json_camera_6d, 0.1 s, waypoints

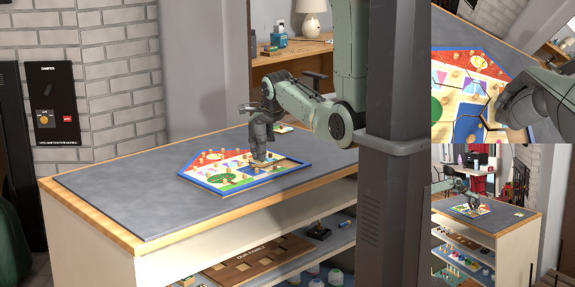R 130 32 1690, 5 95 31, -20 -30 93, 2, tips 19 46 149, 31 66 151, 9 68 150, -13 49 76. Base. Camera 615, -5 -95 -31
{"arm": {"position": [0.130, 0.032, 1.690], "rotation": [-0.979, 0.107, -0.173, -0.198, -0.296, 0.934], "gripper": 0.002, "thumb": [0.019, 0.046, 0.149], "index": [0.031, 0.066, 0.151], "middle": [0.009, 0.068, 0.150], "ring": [-0.013, 0.049, 0.076]}, "base": [0.000, 0.000, 0.000]}

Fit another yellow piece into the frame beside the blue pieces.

{"arm": {"position": [0.131, 0.039, 1.690], "rotation": [-0.979, 0.107, -0.174, -0.198, -0.296, 0.934], "gripper": 0.000, "thumb": [0.019, 0.050, 0.149], "index": [0.030, 0.064, 0.150], "middle": [0.008, 0.067, 0.149], "ring": [-0.013, 0.049, 0.076]}, "base": [0.000, 0.000, 0.000]}
